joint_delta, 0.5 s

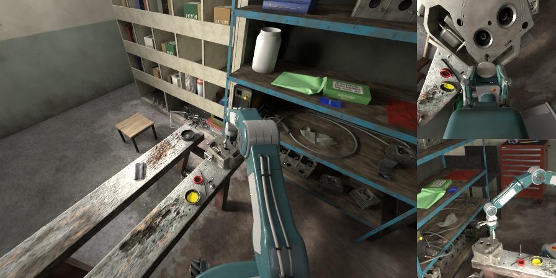R joints 1 60 63 0 57 -1, 675 -11 143, -1 -1 -100, 0 -100 1, 35. Camera 25 149 836, 71 -5 -70, -7 -100 0

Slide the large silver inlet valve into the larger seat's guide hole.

R498509401503592500490
